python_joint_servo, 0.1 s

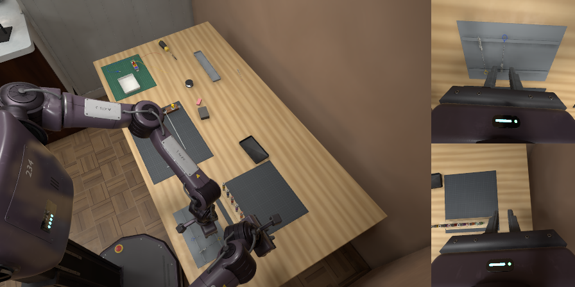R joints 42 20 -46 73 -48 -48 71, 651 -68 1009, 50 18 -85, 34 -94 0, 20. L joints 61 10 -101 63 -63 -19 -23, 459 33 855, 0 0 -100, -28 96 0, 26. Torso joints 915. Base. Camera 488 -292 1905, 5 55 -83, 99 -16 -5
right.servo_j([0.741, 0.348, -0.796, 1.276, -0.830, -0.842, 1.232])
right.gripper.move(0.020)
left.servo_j([1.065, 0.177, -1.756, 1.098, -1.093, -0.323, -0.394])
left.gripper.move(0.026)
torso.move(0.915)
base.move(0.000, 0.000, 0.000)

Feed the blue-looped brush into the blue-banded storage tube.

left.servo_j([1.054, 0.162, -1.767, 1.057, -1.073, -0.313, -0.425])
